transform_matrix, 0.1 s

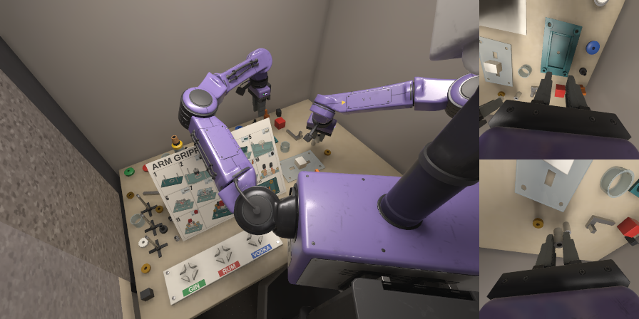R 527 30 97, 32 -13 -94, 42 91 1, 18. L 591 280 171, 0 -1 -100, 83 55 0, 29. Base. Camera -155 229 747, 63 13 -77, 13 -99 -7
right matrix: -0.852 0.416 0.318 0.527 0.395 0.909 -0.132 0.030 -0.344 0.014 -0.939 0.097; gripper: 0.018
left matrix: -0.553 0.833 0.005 0.591 0.833 0.553 -0.006 0.280 -0.008 0.001 -1.000 0.171; gripper: 0.029
base: 0.000 0.000 0.000

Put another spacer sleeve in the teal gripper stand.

right matrix: -0.786 0.547 0.288 0.457 0.514 0.837 -0.188 0.012 -0.343 0.000 -0.939 0.109; gripper: 0.000
left matrix: -0.553 0.833 0.006 0.591 0.833 0.553 -0.005 0.280 -0.008 0.002 -1.000 0.171
